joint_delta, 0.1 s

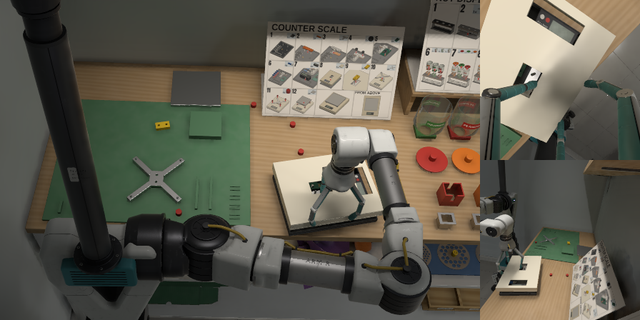R joints 84 108 -80 110 -88 87 -8, 322 -539 854, -2 -1 -100, -98 -18 2, 107, tips 0 -58 199, 53 32 199, -51 32 200. Torso joints 257. Base. Camera -463 -222 2161, 59 -5 -81, -2 -100 5

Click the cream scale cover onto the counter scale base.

R489502481503492467501485t500524498i491483500m510481499 B500500500
